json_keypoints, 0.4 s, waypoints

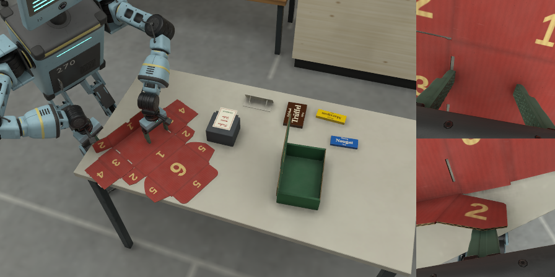R 418 -148 33, -1 17 -99, 5 -98 -17, 0. L 553 71 15, 0 0 -100, 3 -100 0, 89. Base. Camera 1632 -472 1445, -49 37 -78, 68 73 -7
{"right": {"points": [418.7, -168.1, 150.8, 417.5, -137.7, 34.3, 418.5, -157.4, 30.9]}, "left": {"points": [553.2, 71.3, 134.8, 554.9, 17.0, 14.8, 551.7, 125.8, 14.9]}, "base": [0.0, 0.0, 0.000]}

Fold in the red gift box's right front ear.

{"right": {"points": [474.4, -183.4, 149.9, 473.1, -153.0, 33.3, 474.0, -172.7, 29.9]}, "left": {"points": [551.8, 72.3, 119.8, 551.7, 18.0, -0.4, 548.9, 127.4, 0.0]}, "base": [-0.2, 0.0, 0.000]}
